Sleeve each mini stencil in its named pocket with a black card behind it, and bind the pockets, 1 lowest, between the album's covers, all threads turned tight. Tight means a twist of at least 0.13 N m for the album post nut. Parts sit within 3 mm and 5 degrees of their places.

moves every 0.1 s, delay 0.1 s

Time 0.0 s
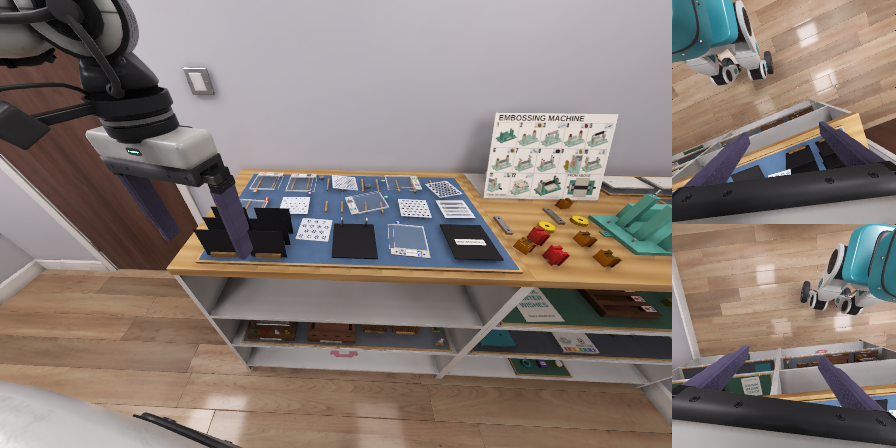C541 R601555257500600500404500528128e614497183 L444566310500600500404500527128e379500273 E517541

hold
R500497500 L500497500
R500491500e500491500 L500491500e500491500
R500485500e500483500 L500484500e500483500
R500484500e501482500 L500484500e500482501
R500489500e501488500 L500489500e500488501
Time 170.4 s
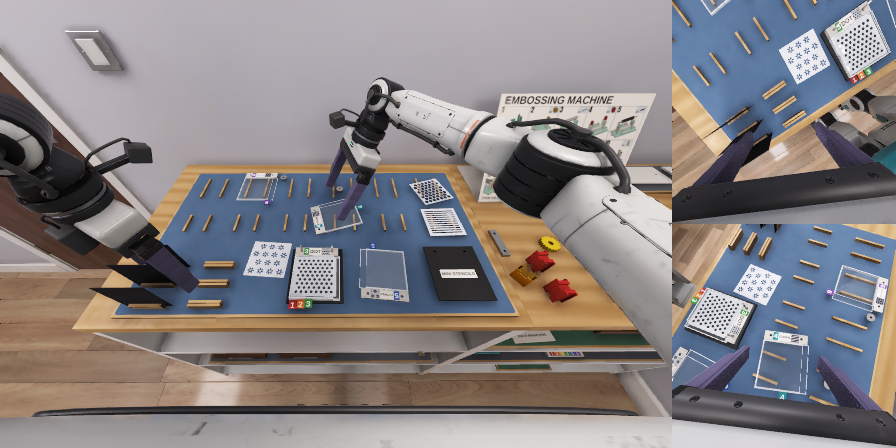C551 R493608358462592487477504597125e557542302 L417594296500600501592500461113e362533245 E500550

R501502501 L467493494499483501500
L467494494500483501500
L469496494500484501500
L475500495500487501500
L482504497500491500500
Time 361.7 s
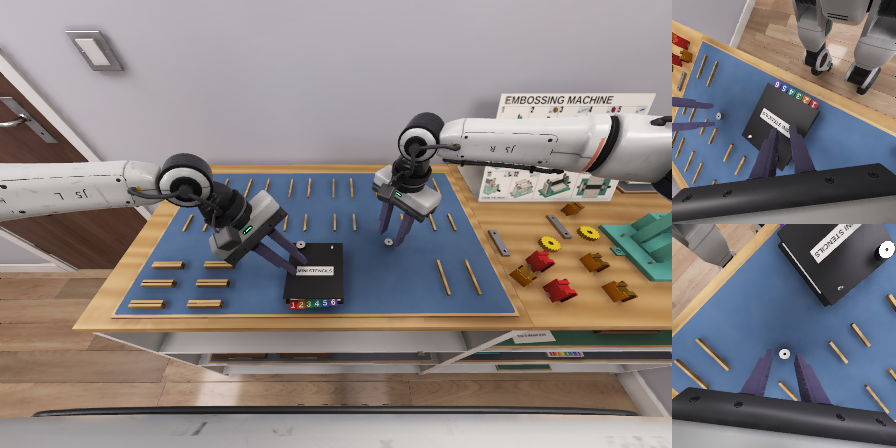C550 R530616333500600500434500575039e592532294 L475611310547588500430537440020e379535275 E500550

R500508501501500499500 L500500498497495498500
R500512501 L500500496494491496500
R500515501 L500501495493487495500
R500514500 L501501494492486495500
R500511500 L501501494490485495500
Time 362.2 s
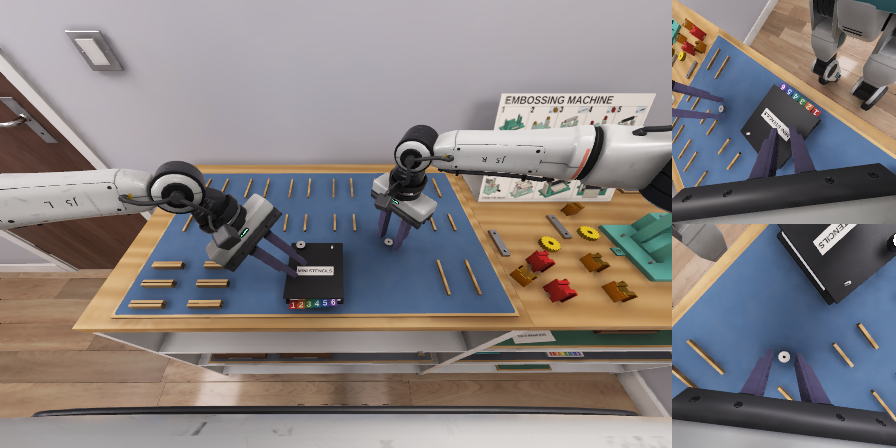C551 R530621334501600500434500575039e591534294 L475611308551586500440536428020e376536273 E500550

R500507500 L500500494490485494500
R500504500500500500471 L500500494490486494500e492502490
L500500494490486495500e493500491
L500500495491487495500
L500501496493491496500
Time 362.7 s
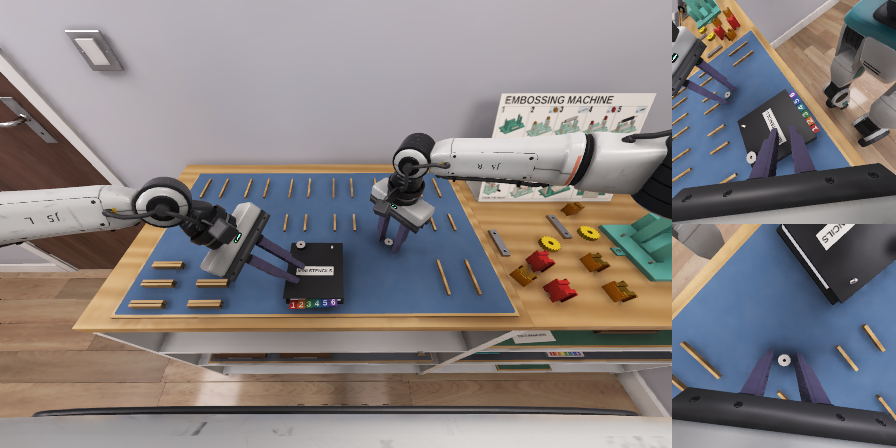C551 R530624334501600500434500575032e590536295 L475611305561579501469524408020e372538268 E500550

L500501497495494498500
hold
hold
hold
R500497501 L500500499498498499500
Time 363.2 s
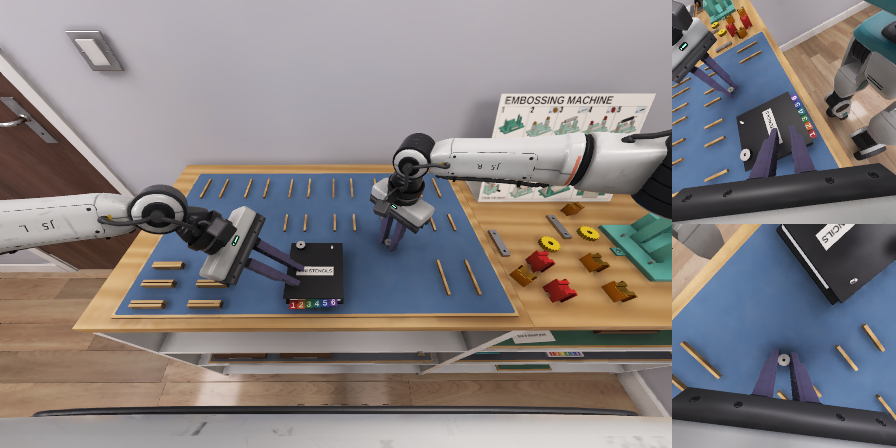C551 R530624334501600500434500575021e590536295 L475611304563578501477519405020e371539266 E500550

R500493500 L500500498496496498500
R499486500500499500500 L500500497494493497500
R498481499500497500500 L500500496492490496500
R494482499500493500500 L500500495490490495500
R490486499500489500500 L500500495490490495500
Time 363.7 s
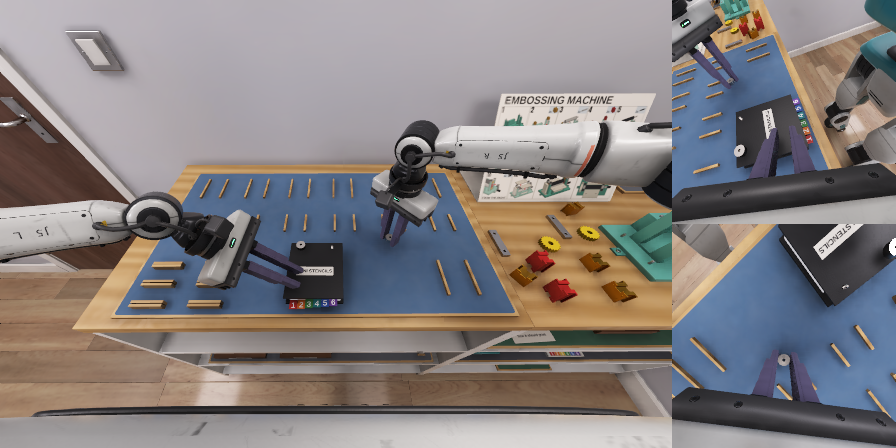C551 R529617334500600501432500573021e591533294 L475611302567574500490510401020e370540263 E500550

R487492498500485500500 L499500496493492497500
R486496498500483500500 L500500497496495498500
R485497498500482500500 L500501499498498499500
R485498498500482500500
R485498497500483500500
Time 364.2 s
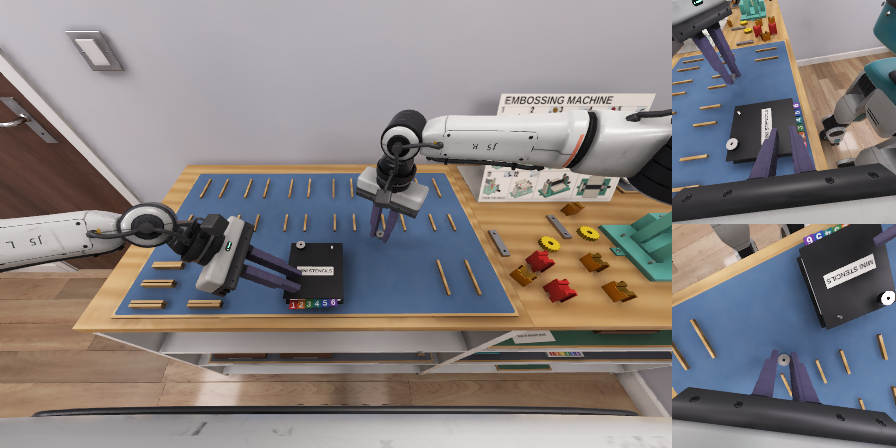C551 R522614332500600501413500549021e587532296 L475612301571571500501500400020e368541261 E500550

R486497497500483500500
R486497498500482500500
R486497498500483500500e488496504
R486498498500483500500
R486497498500482500500
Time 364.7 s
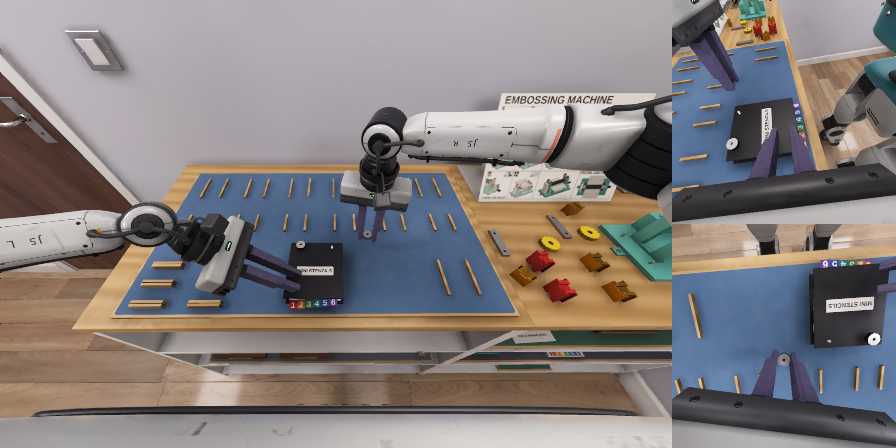C551 R514612331500600501402500521021e581531298 L475612301571571500501500400020e368541261 E500550

R485497498500482500500
R485497498500483500500
R485497498500483500500
R486497498500483500500
R486498498500482500500
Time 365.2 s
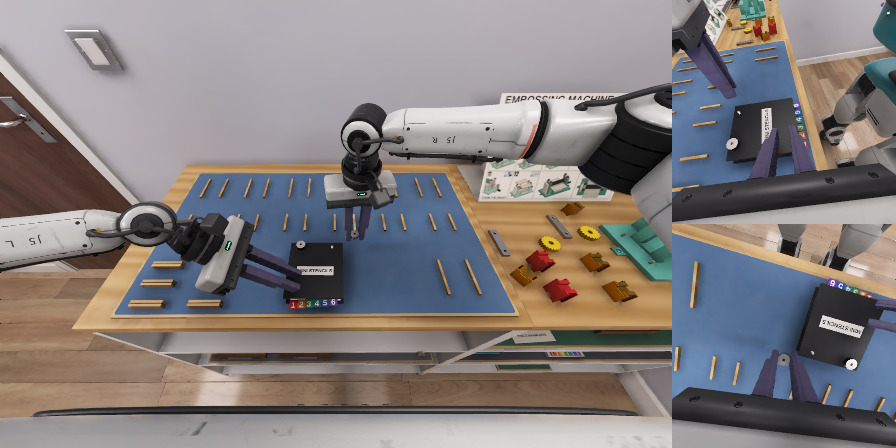C551 R505611330500600501401500484021e574531300 L475611301571571500501500400020e368541261 E500550

R486498498500482500500
R485498498500483500500
R485498498500483500500
R486498498500483500500
R486499497500483500500
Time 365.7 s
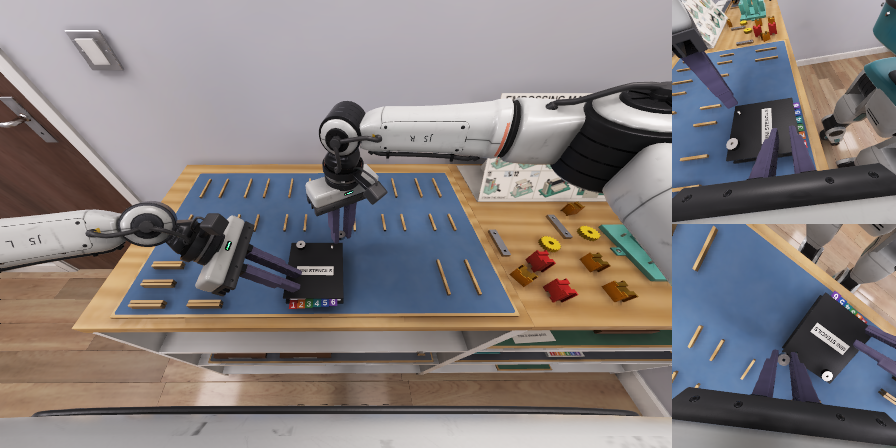C551 R498610329500600500411500454021e567531301 L475611301571571500501500400020e368541261 E500550

R486501498500483500500
R487503498500484500500
R491503499500489500500
R495502499500494500500
R497502500500497500500
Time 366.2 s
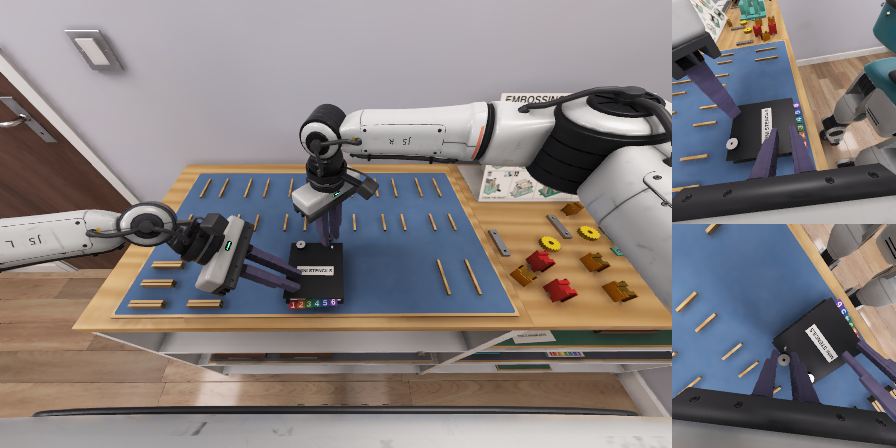C551 R491610327500600500429500430021e561532302 L475611301571571500501500400020e368541261 E500550

hold
R499500500500499500500
hold
R500500500
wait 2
R502501498 L500501500
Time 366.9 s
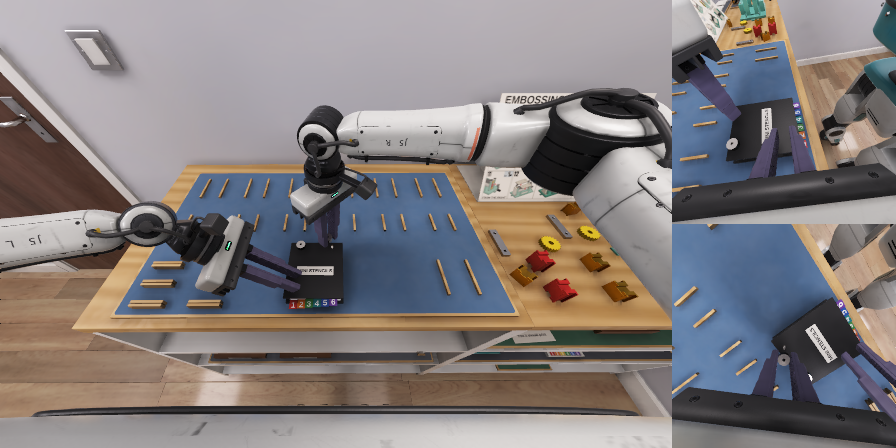C551 R490611327500600500431500428021e560532302 L475611301571571500501500400020e368541261 E500550

R504501497 L500502500
R506503496 L500504500
R506504495 L500505500
R504505496 L500505500
R502505498 L500504500
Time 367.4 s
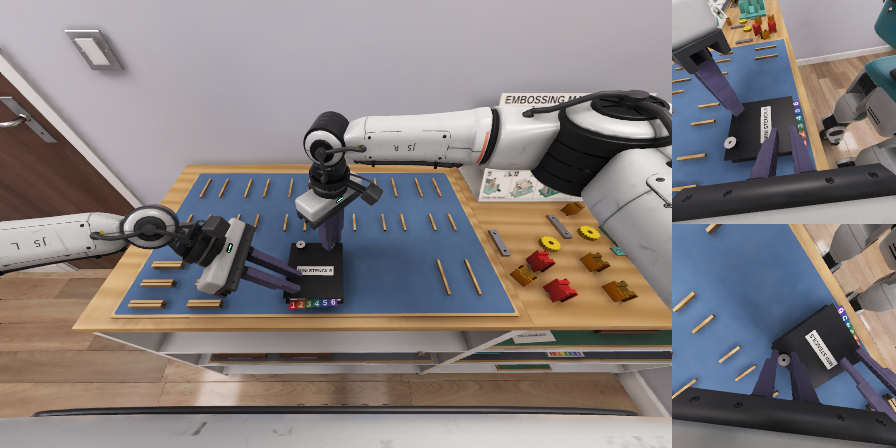C551 R493612325500600500430500428021e563533302 L475613301571571500501500400020e368541261 E500550

R501505499 L500503500
R501505500
R500504500
R500503500
hold
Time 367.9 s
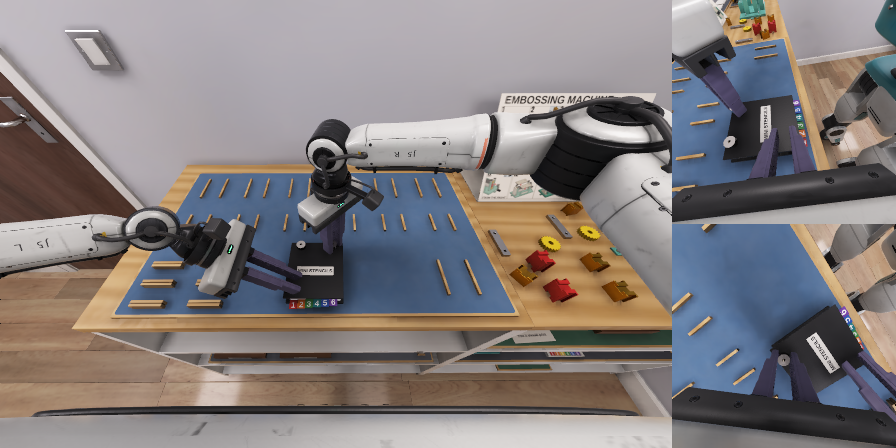C550 R493615325500600500430500428021e564534302 L475614301571571500500500400020e368542261 E500550

hold
R500501500500522500500
R500501500500544500500
R500501500500551500500e499497500
R500501501500551500500
R500501501501551500500
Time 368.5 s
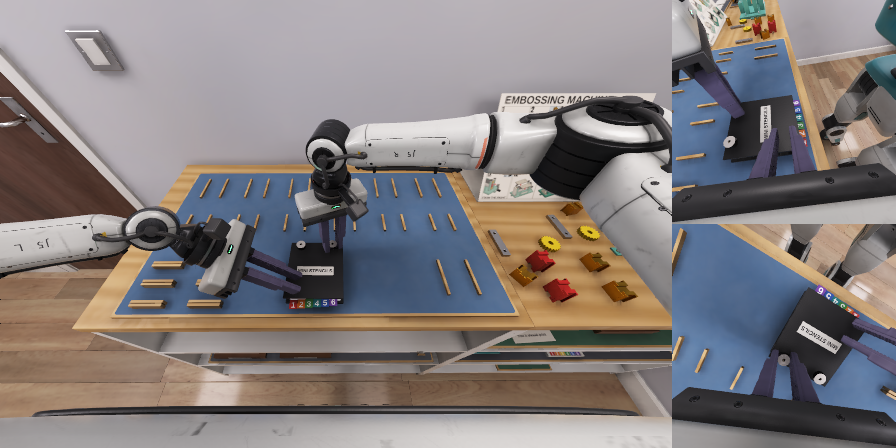C550 R493615325500600500404500472021e563534302 L475614301571571500500500400020e368542261 E500550

R501501501501551500500
R501501501500551500500
R501501501500552500500e499497500
R501501500500552500500
R502501500500551500500
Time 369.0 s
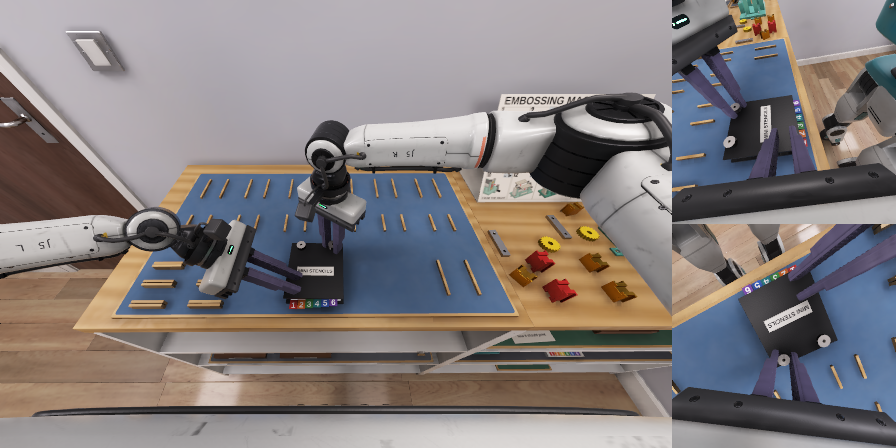C550 R493615325500600500423500564021e563533302 L475614301571571500500500400020e369542261 E500550

R502501500500551500500
R502501500500551500500
R502501500500551500500e498494500 L500502500
R502501499500552500500
R502501499500552499500
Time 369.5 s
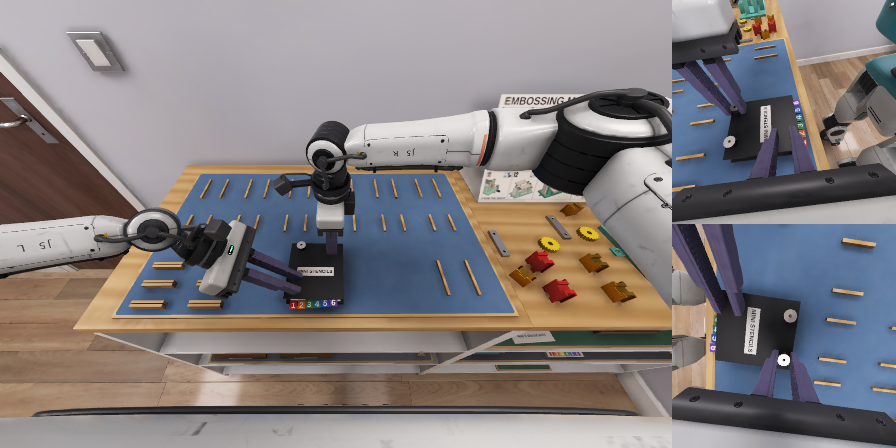C550 R493615326500600500510500599021e563531302 L475614301571571500500500400020e369542261 E500550

R502501499500551499500
R502501499500551500500
R501501499500551500500
R501501499500551500500
R501501498500551500500
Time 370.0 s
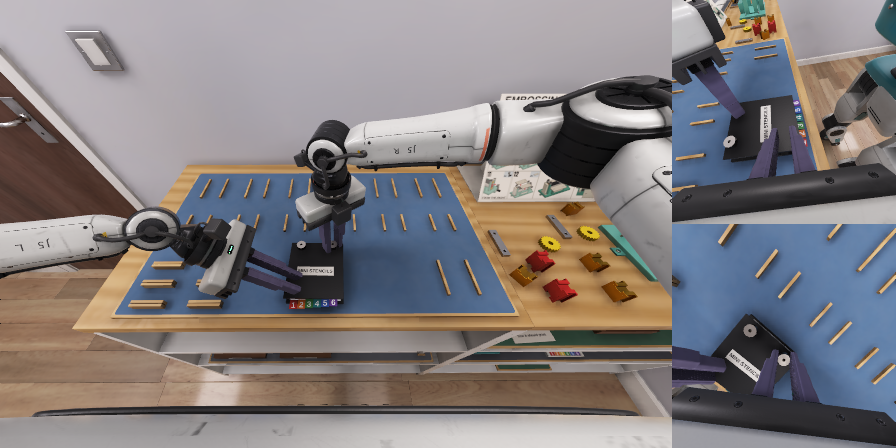C550 R493615326500600501583500555021e562530302 L475614301571571500500500400020e369542261 E500550

R501501498499552500500
R500501498499552500500
R500501498500551500500
R500501498500551500500e499493499
R500501499500551501500
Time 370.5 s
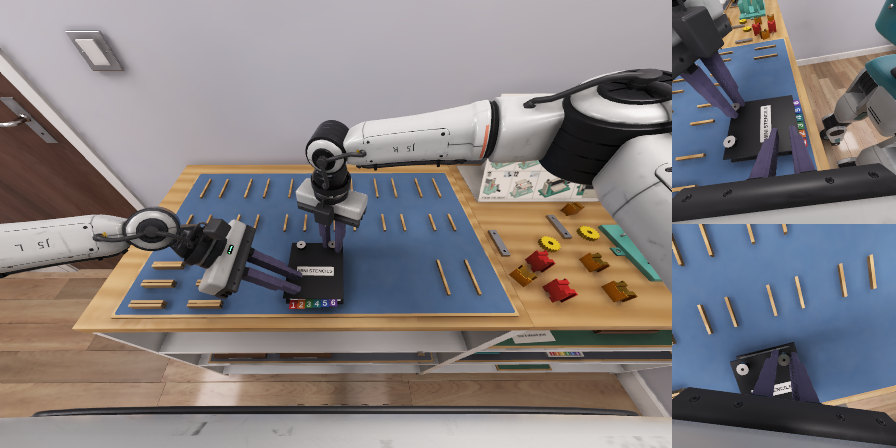C550 R493615326500600501592500461021e562528302 L475614301571571500500500400020e368542261 E500550

R500501499500551501500
R499501499499551500500
R499501499500548500510
R499501499500531501509
R499501499500512501500
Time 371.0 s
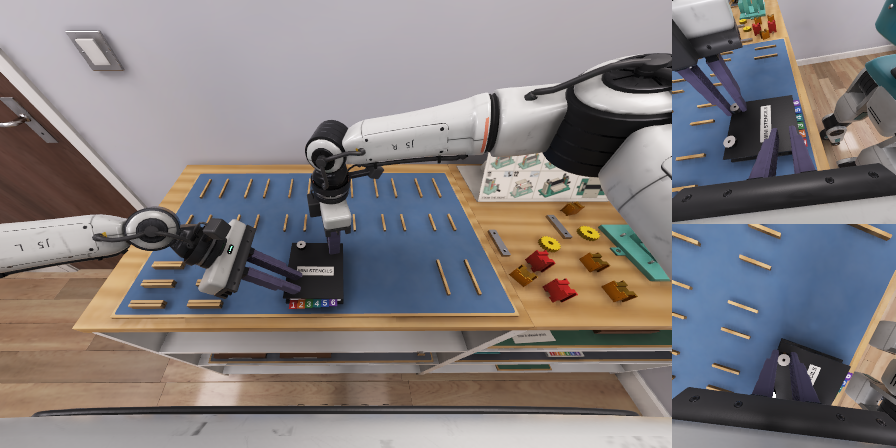C550 R494615325501600500520500402021e561525302 L475614301571571500500500400020e368542261 E500550

hold
R500500501
hold
hold
R500500500
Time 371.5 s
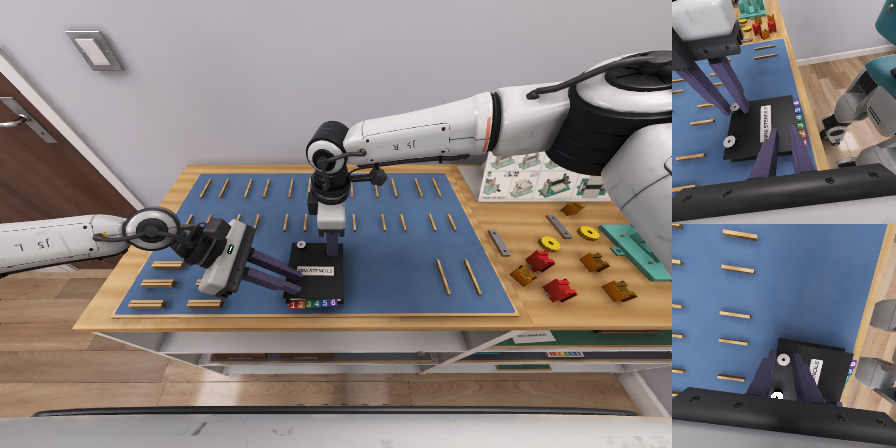C550 R493615325500600501501501400030e561525302 L475614301571571500500500400020e368542261 E500550

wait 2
R500500500500478500500
R500500500500455499500
R500501500500447499500
R500500501500447500500
R500500501499447500500
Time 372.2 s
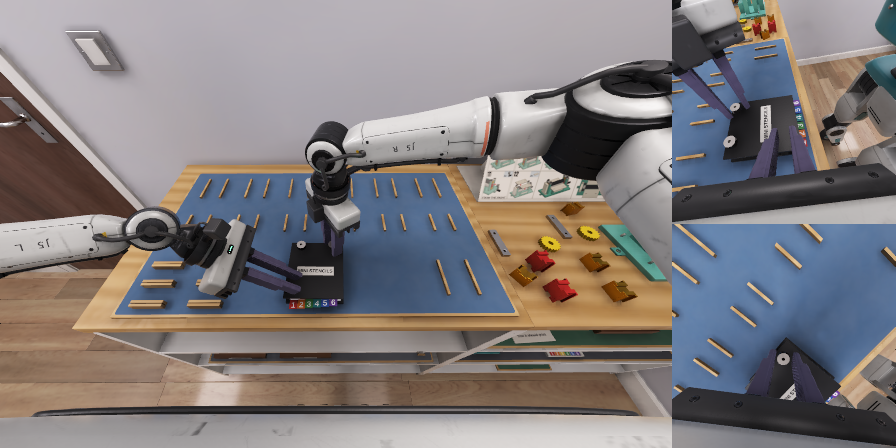C550 R493615325500600501561500421030e561527302 L475614301571571500500500400020e368542261 E500550

R500500500499447499500
R500500500500447500500
R500500501500447500500e501501500
R500501501500447500500
R500500500500447500500
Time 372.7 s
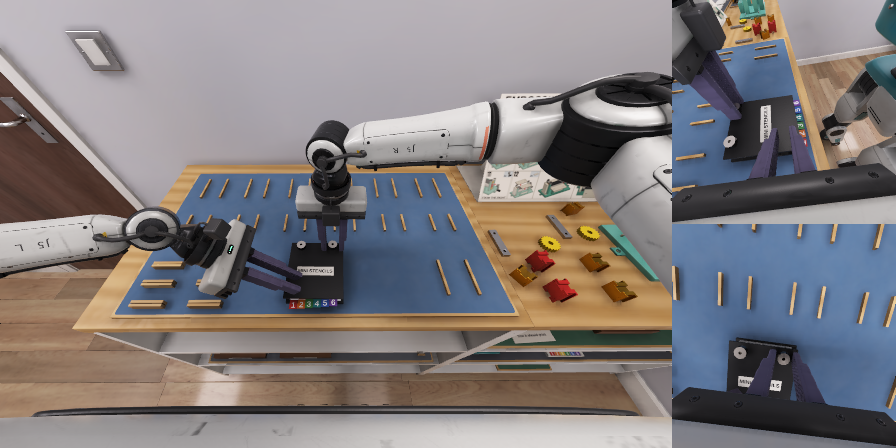C550 R493615325500600500600500509030e562529302 L475614301571571500500500400020e368542261 E500550

R501500500500447500500
R500500500500447500500
R499500500500447499500
R500500500500447499500
R500501500499447500500
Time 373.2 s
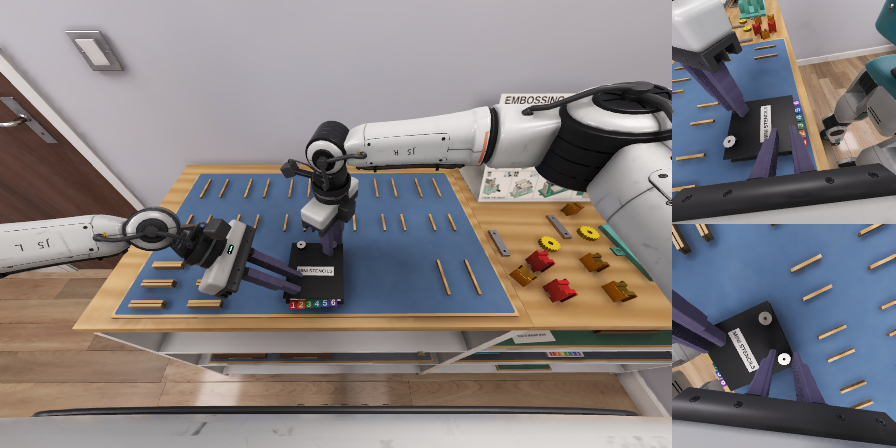C550 R493615325501600501545499589030e563531302 L475614301571571500500500400020e368542261 E500550

R500501500499447500500
R500500501500447500500
R500500500500447500500e500499500
R500500500500447499500
R500500500500447499500
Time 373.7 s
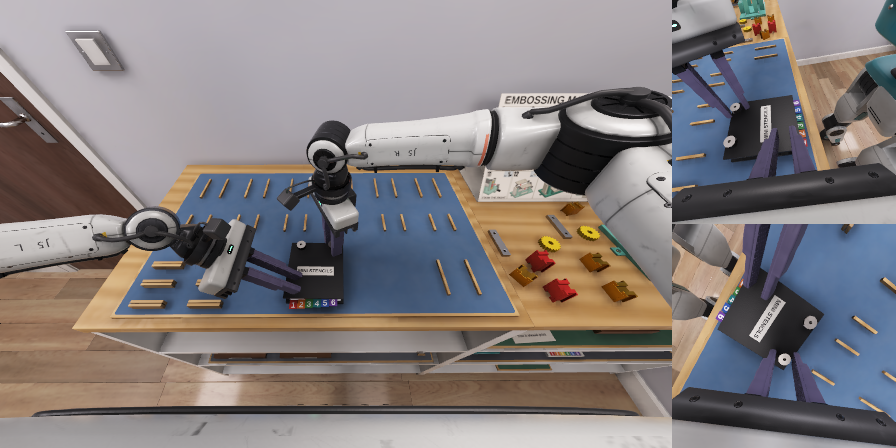C550 R493615325500600501448500585030e563532302 L475614301571571500500500400020e368542261 E500550

R500500500499447500500
R500501500499447500500
R500500501500447500500
R500500501500447500500
R500500500500448499500
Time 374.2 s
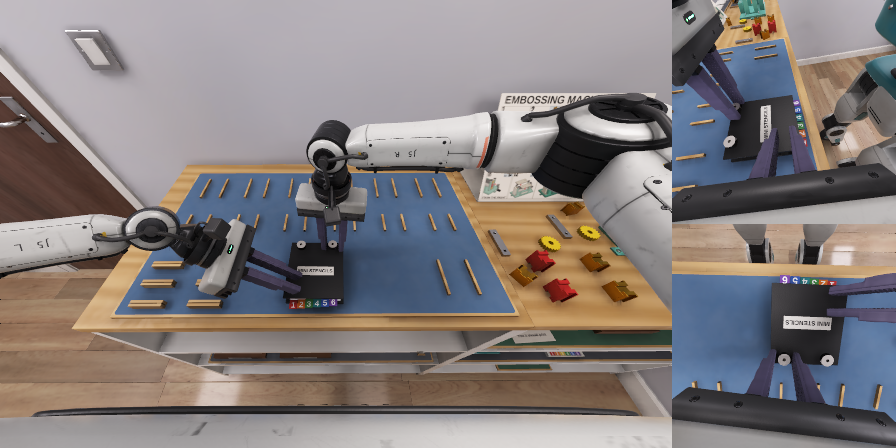C550 R493615325500600501400500501030e563533302 L475614301571571500500500400020e368542261 E500550

R500500500500451499481
R500500500500468500500
R500501500500491500500
R500501500500520500500
R500501500500543500500e498494500
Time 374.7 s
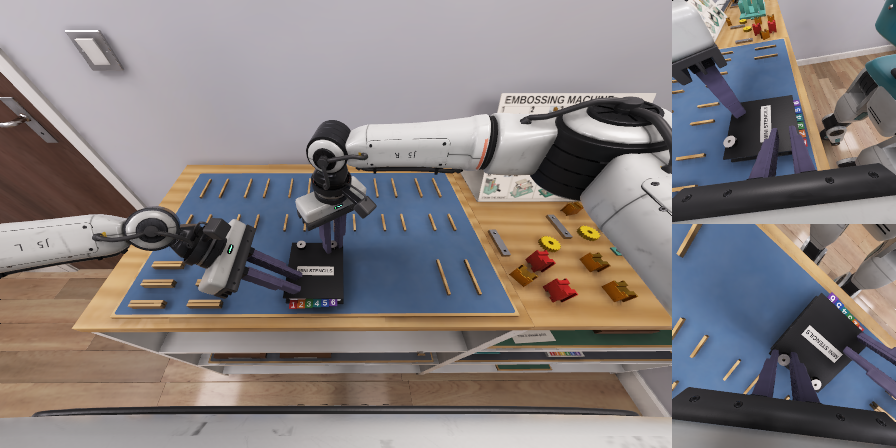C550 R493615325500600501413500451021e564534302 L475614301571571500500500400020e368542261 E500550

R500500500500552500500
R500500500500553500500
R500500500500553500500
R500500500500553500500
R500500500500553500500
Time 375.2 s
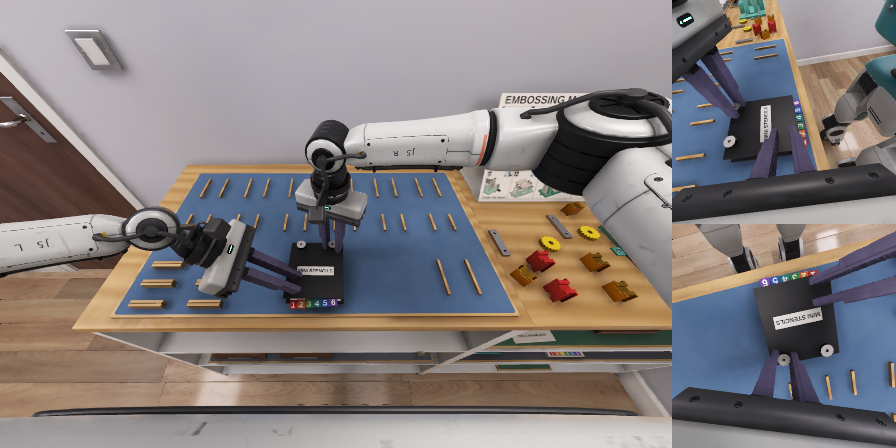C550 R493615325501600500407500536021e563532302 L475614301571571500500500400020e368542261 E500550

R501500500501553501500
R501500500501553501500
R501500500500553500500
R500500500500553500500
R500500500500553500500
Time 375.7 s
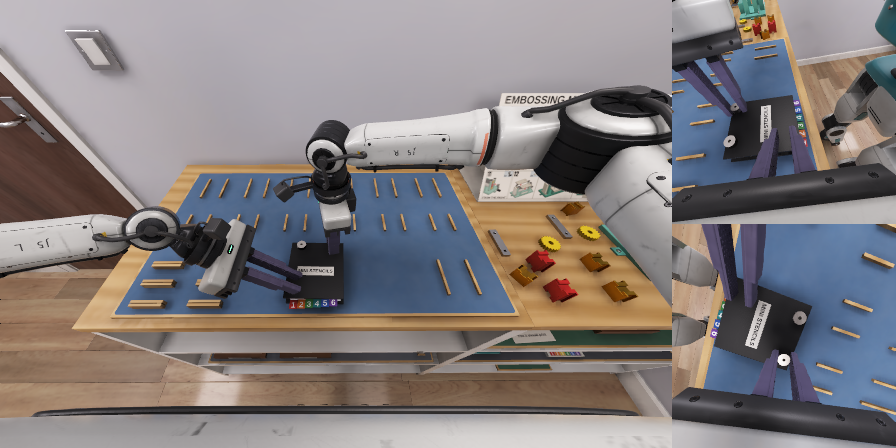C550 R493615325500600500490500600021e563532302 L475614301571571500500500400020e368542261 E500550

R500500500500553500500
R500500500500553500500e498495500
R500500500501553500500
R500500500501553500500
R500500499500553501500
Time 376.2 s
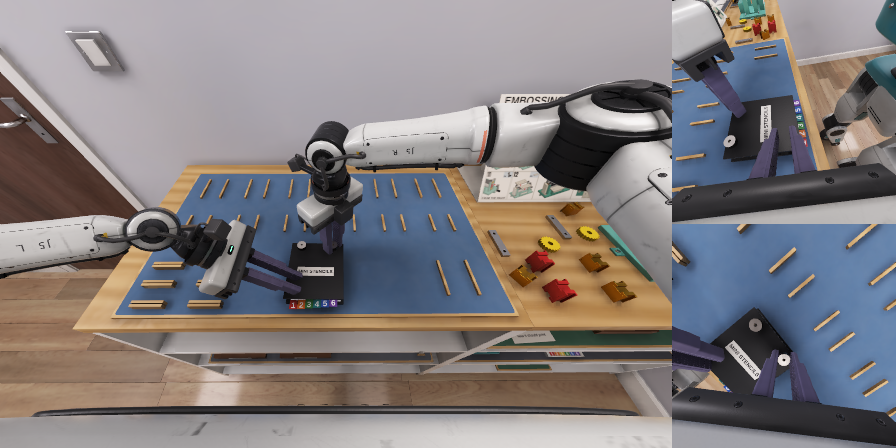C550 R493615325501600501579499561021e562531302 L475614301571571500500500400020e368542261 E500550

R500500499500553501500
R500500499500553500500
R500500499500553500500e496494500
R499500499500553500500
R499500499500553500500
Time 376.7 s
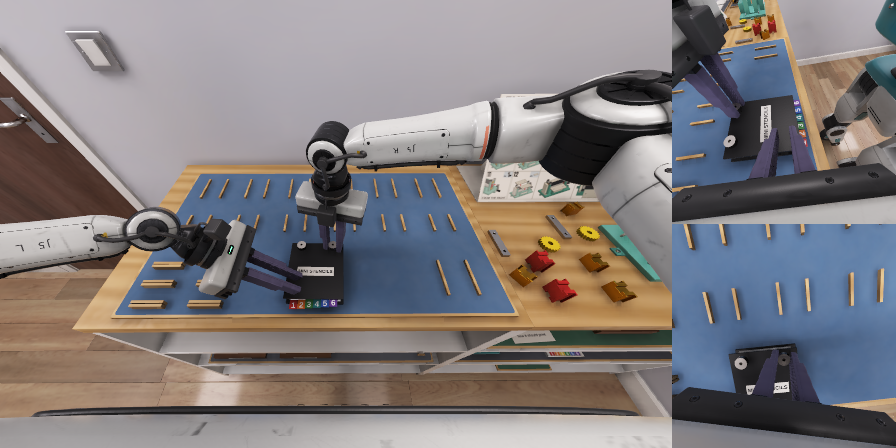C550 R494615325501600501594500465021e562529302 L475614301571571500500500400020e368542261 E500550

R499500499500553501500
R499500499500553501500
R499500500500553501500
R499500500500549500510
R499500500500531500509
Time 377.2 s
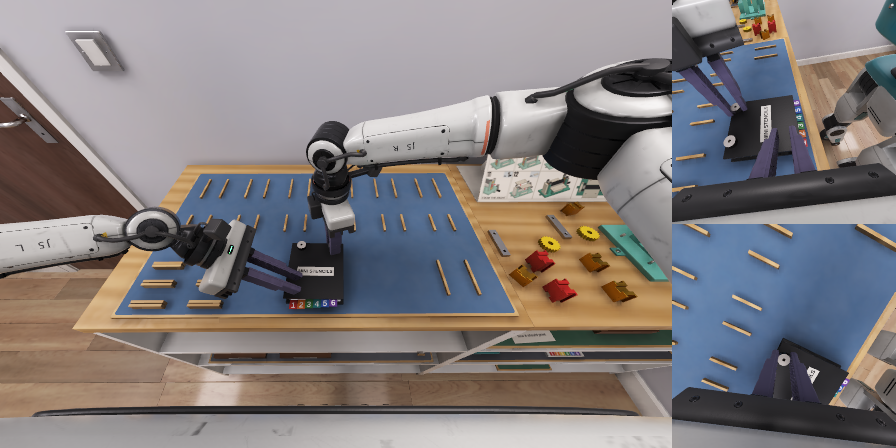C550 R494615325501600500521500402021e561527302 L475614301571571500500500400020e368542261 E500550

R499500500500512501500
R499500500500503501500
hold
hold
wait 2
R500500500500478500500
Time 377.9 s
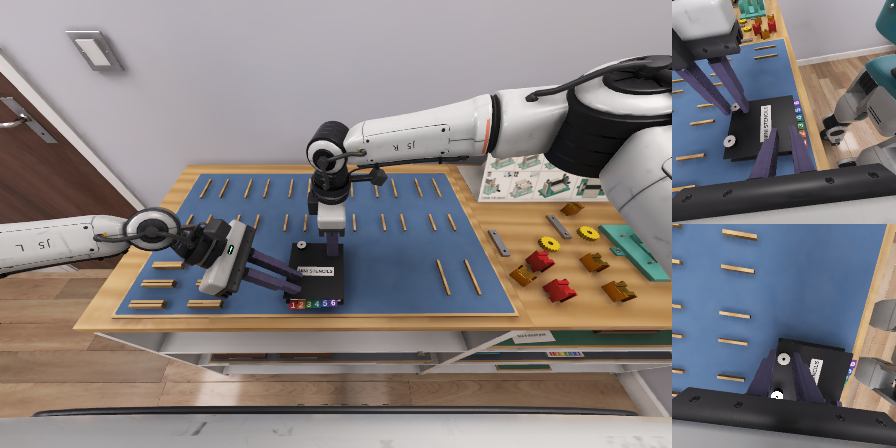C550 R493615325500600500501500400030e561526302 L475614301571571500500500400020e368542261 E500550

R500500500500455499500
R500500501500447499500
R500500501500447500500
R500501500500447500500e501501500
R500501500500447500500
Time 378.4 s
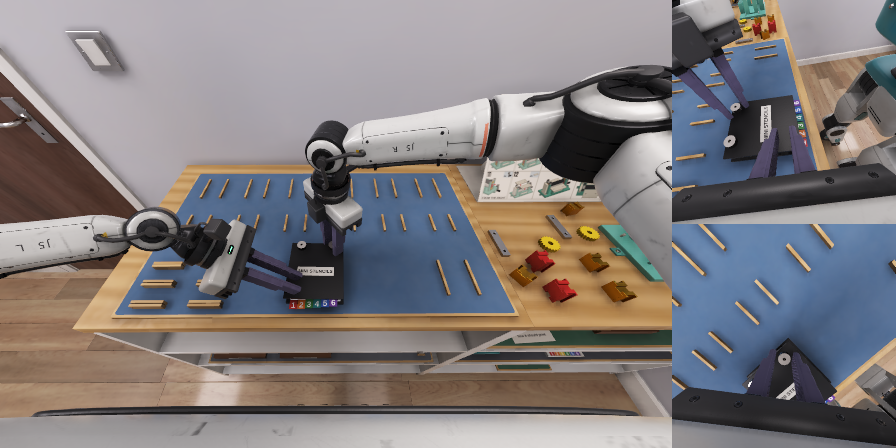C550 R493615325501600500568500427030e562528302 L475614301571571500500500400020e368542261 E500550

R500500500500447500500
R500500500500447500500
R500500501500447500500
R500500500500447499500
R500500500500447499500
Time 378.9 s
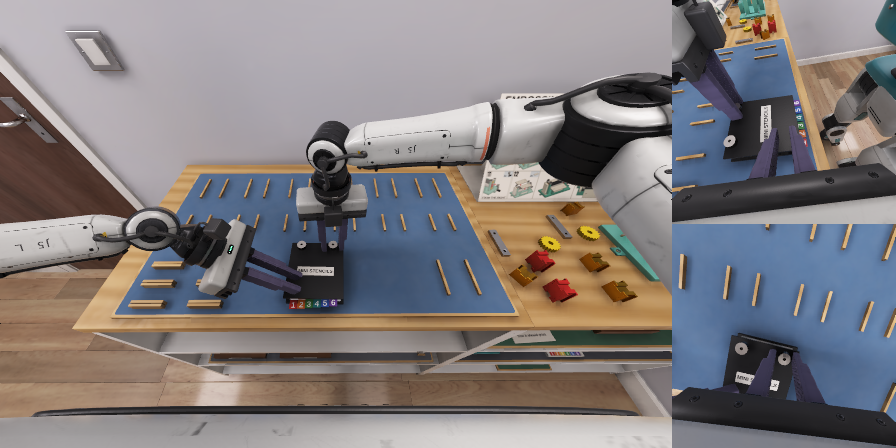C550 R493615325500600501598500519030e563529302 L475614301571571500500500400020e368542261 E500550

R499500500499447500500
R500500501499447500500
R500500500500447500500
R500500500500447500500
R500501500500447499500
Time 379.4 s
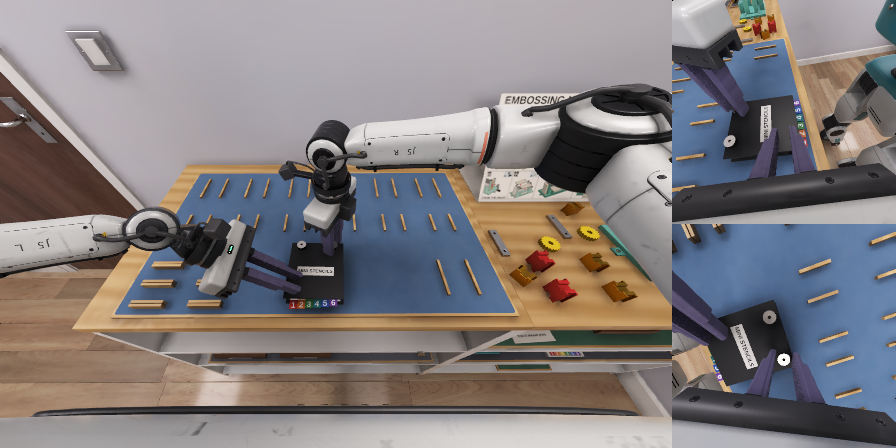C550 R493615325500600500536500593030e563532302 L475614301571571500500500400020e368542261 E500550

R500501500500447499500
R500500500500447500500e500498500
R500500500499447500500
R500500501499447500500
R500500500500447500500
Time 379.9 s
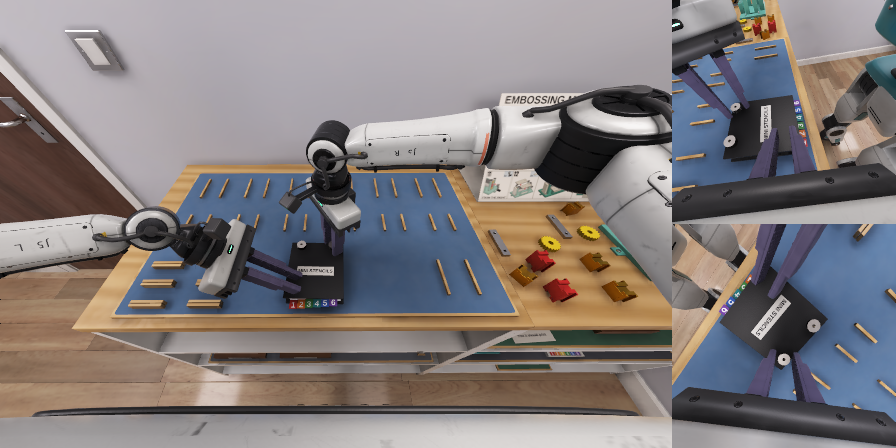C550 R493615325500600501440500580030e563532302 L475614301571571500500500400020e368542261 E500550

R500500500500447500500
R500500500500447499500
R500500501500448499500
R500500500500447500500
R500500500500450500481
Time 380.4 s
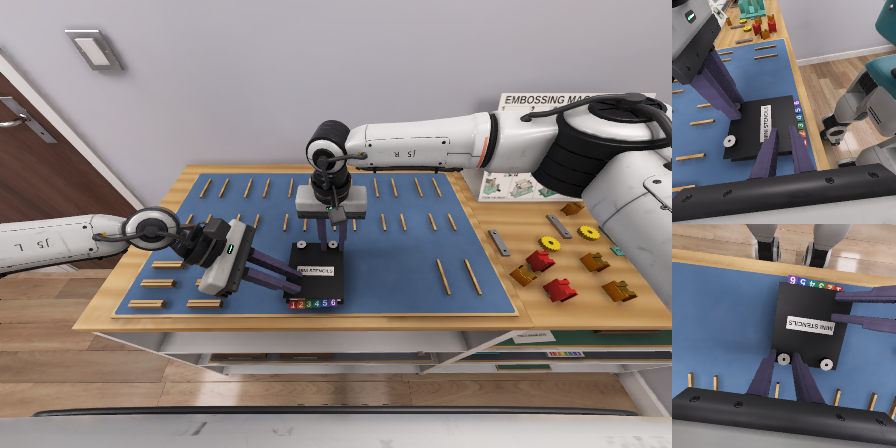C550 R493615325500600501400500501030e563534302 L475614301571571500500500400020e368542261 E500550

R500501500500469499500
R500501500500492499500
R500500500500520500500
R500500500500542501500
R499500500500551501500e499495500
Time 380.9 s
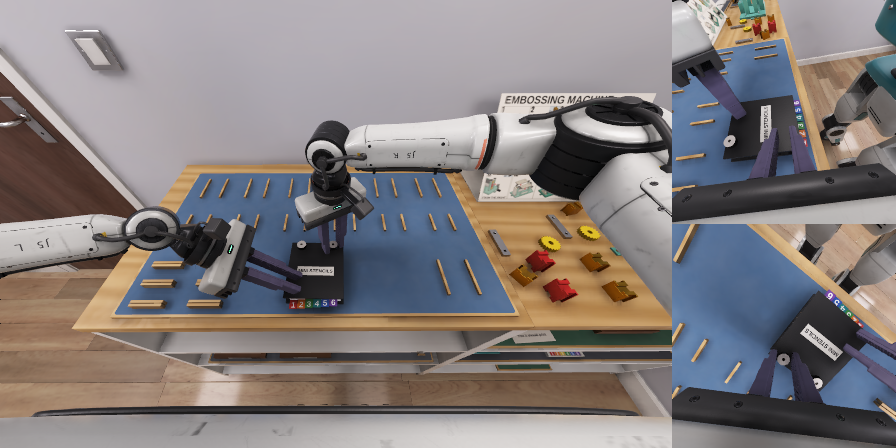C550 R493615325501600501413501451026e563534302 L475614301571571500500500400020e368542261 E500550

R499500500500553500500
R500500500500553500500
R500500500500553501500
R500500500500553501500
R500500500500553500500
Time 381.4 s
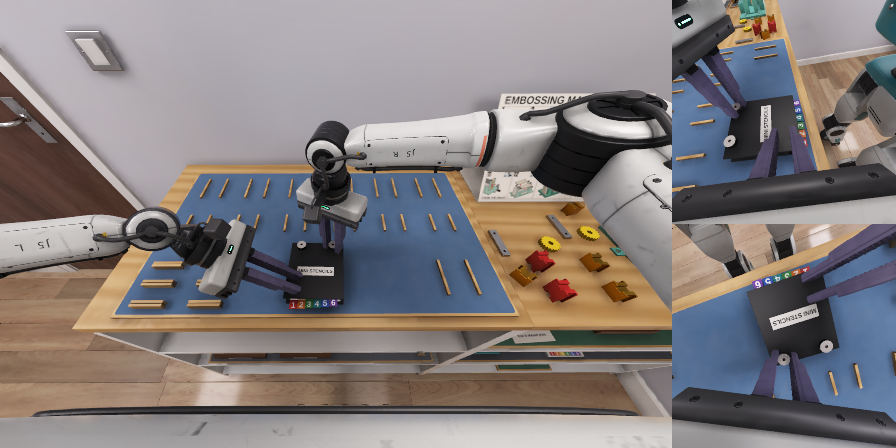C550 R493615325501600500416500553021e563533302 L475614301571571500500500400020e368542261 E500550

R500500500501553500500
R500500500501553500500
R500500500500553501500
R500500500500553501500e499495500
R500500500500553500500
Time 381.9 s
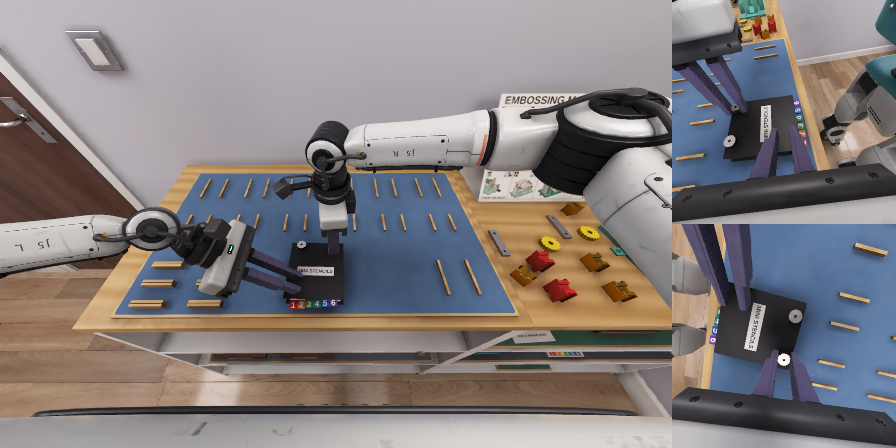C550 R493615325501600500490500600021e563532302 L475614301571571500500500400020e368542261 E500550

R500500500500553500500
R500500500501553500500
R500500500501553500500
R500500500500553500500
R500500500500553500500
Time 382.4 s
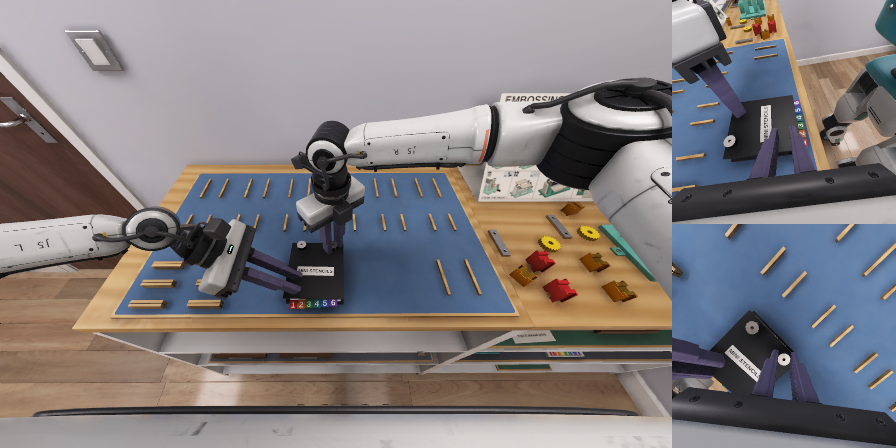C550 R493615325500600501585499553021e562530302 L475614301571571500500500400020e368542261 E500550

R500500500500553500500
R500500500500553501500
R499500500500553501500e500492499
R499500500500553500500
R499500500500553500500
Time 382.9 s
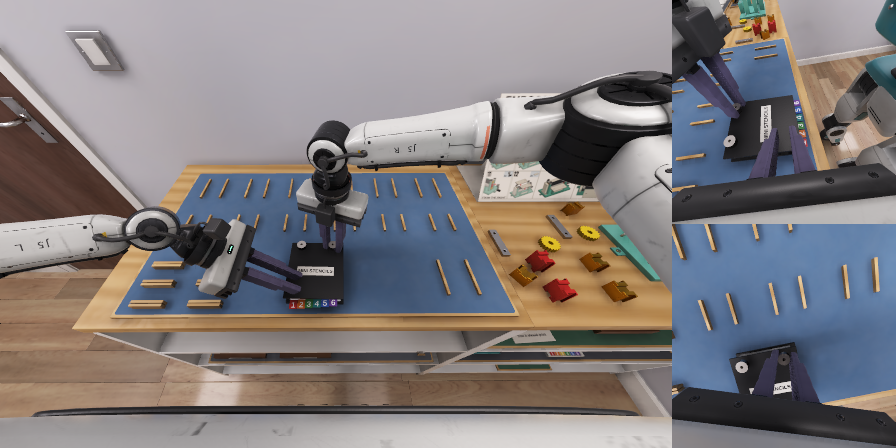C550 R493615325500600500590500456021e562528302 L475614301571571500500500400020e368542261 E500550

R499500500501553500500
R499500500501553500500
R499500500500550501510
R499500500500532501509
R499500500500512500500
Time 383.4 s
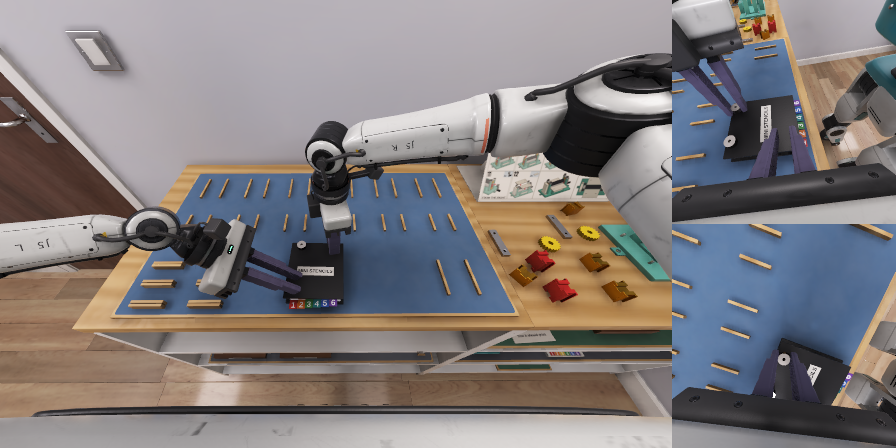C550 R493615325501600501521500402021e561526302 L475614301571571500500500400020e368542261 E500550

hold
R500500500500500500500
hold
R501500501
hold
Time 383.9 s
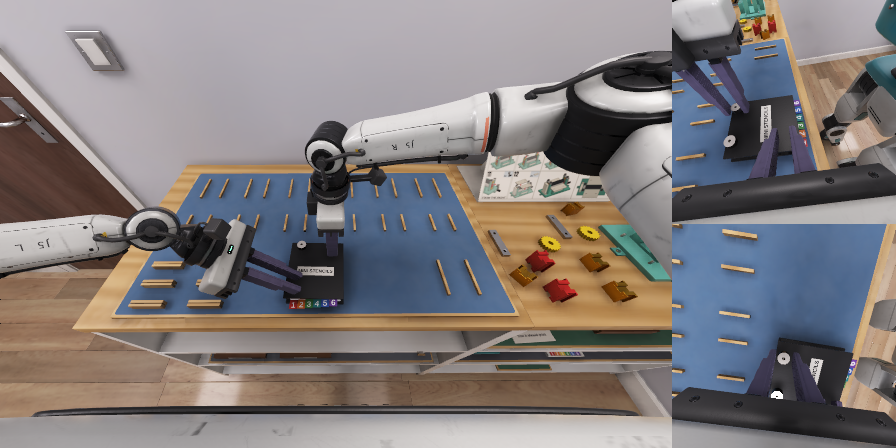C550 R493615325500600500501500400030e561525302 L475614301571571500500500400020e368542261 E500550

hold
hold
R500500500500478500500
R500500500500455500500
R500501500500447500500
R500500500500447500500
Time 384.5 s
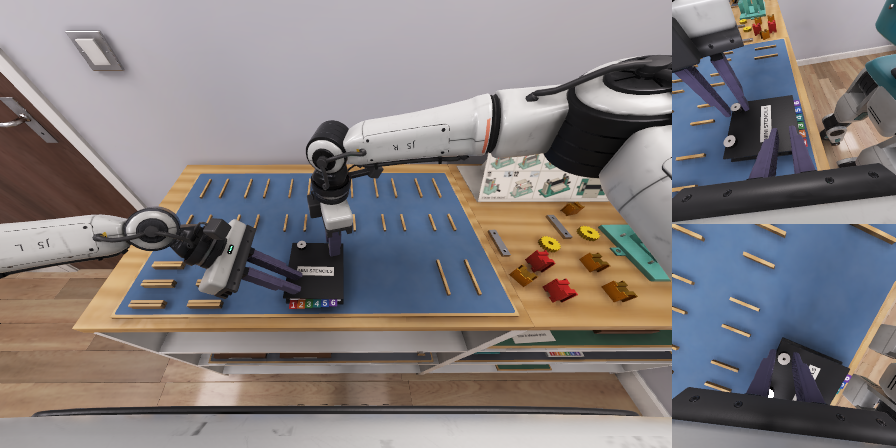C550 R493615325500600501534500406030e561526302 L475614301571571500500500400020e368542261 E500550

R500500500500447499500
R500500500500447499500
R500500501500447500500
R500500501500447500500
R500500500500447499500
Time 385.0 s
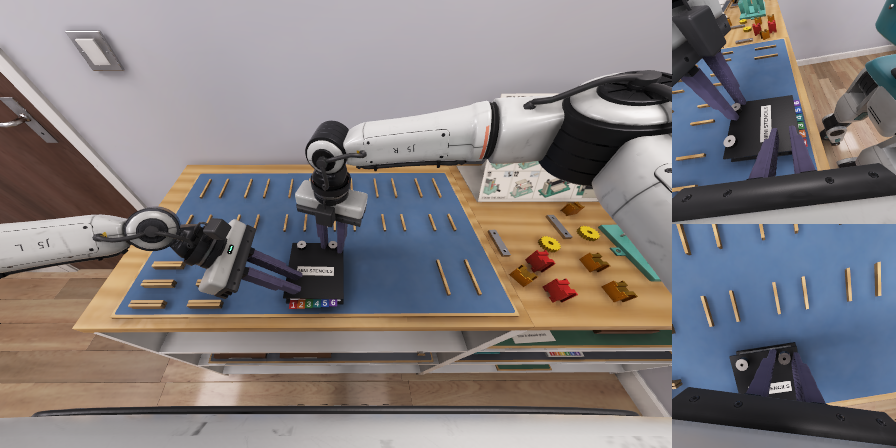C550 R493615325500600501598500479030e562529302 L475614301571571500500500400020e368542261 E500550

R500500500499447499500
R500501500499447500500
R500501500500447500500
R500500500500447500500
R500500500500447500500e500498500
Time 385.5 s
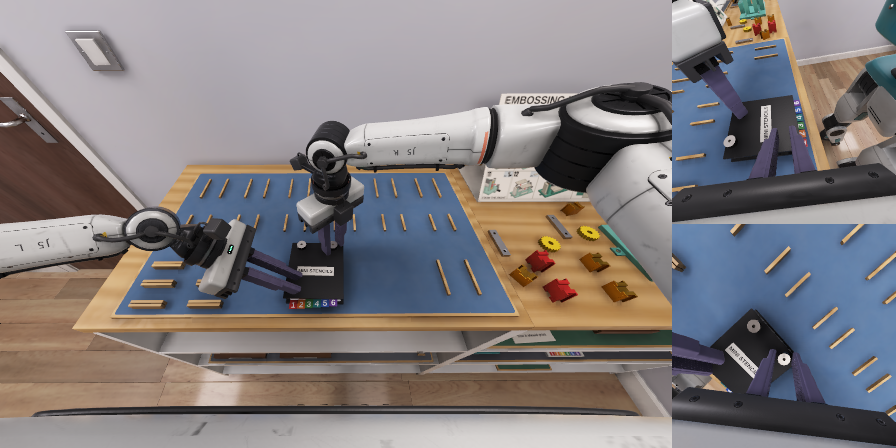C550 R493615325500600500576499564030e563531302 L475614301571571500500500400020e368542261 E500550

R500500501500447500500
R500500500500447499500
R500500500499448499500
R499500500499447500500
R499500500500447500500
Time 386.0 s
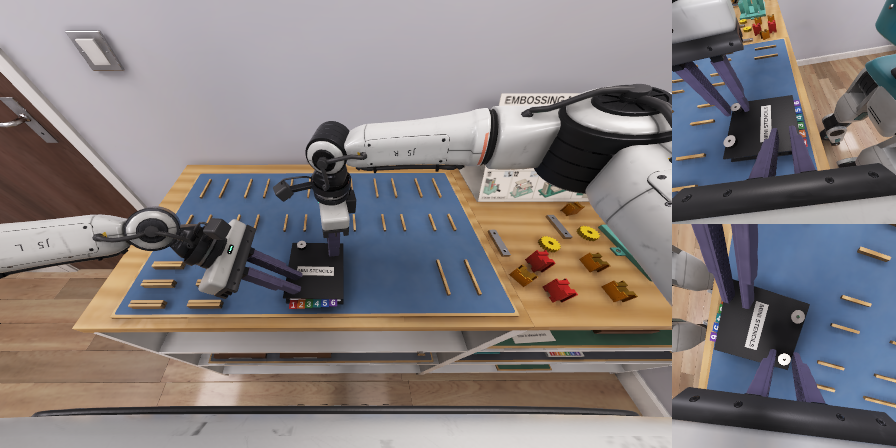C550 R493615325501600501486499599030e563532302 L475614301571571500500500400020e368542261 E500550

R500501500500447500500
R500500500500447499500
R500500501500447499500
R500500500499447500500
R500500500499447500500
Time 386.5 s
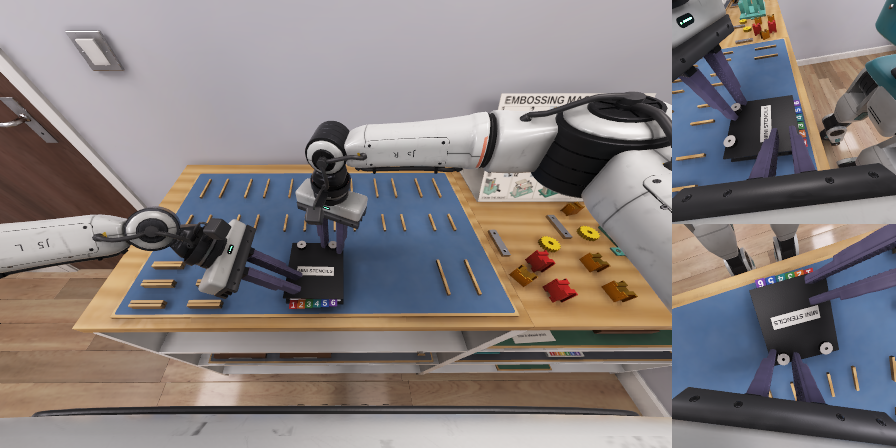C550 R493615325500600501405500531030e563533302 L475614301571571500501500400020e368542261 E500550

R500500500500447499500
R500501500500451499481
R500501500500469500500
R500500501500491500500
R500500501500519500500
